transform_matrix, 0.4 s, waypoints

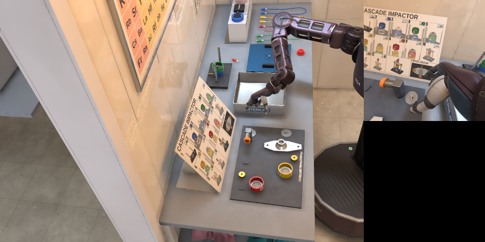R 515 -163 861, 37 40 -84, 74 -68 0, 48, tips 13 -2 104, 13 80 105, 5 36 62, -8 33 55, -18 33 50. Base. Camera 1004 934 2142, -10 -68 -73, -94 30 -15
matrix: 0.567 0.736 0.370 0.515 0.615 -0.677 0.404 -0.163 0.548 -0.002 -0.836 0.861; gripper: 0.048; thumb: 0.013 -0.002 0.104; index: 0.013 0.080 0.105; middle: 0.005 0.036 0.062; ring: -0.008 0.033 0.055; little: -0.018 0.033 0.050
base: 0.000 0.000 0.000

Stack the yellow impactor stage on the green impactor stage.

matrix: 0.398 0.865 0.306 0.506 0.684 -0.502 0.529 -0.010 0.611 -0.002 -0.792 0.847; index: 0.013 0.081 0.105; middle: 0.005 0.036 0.061
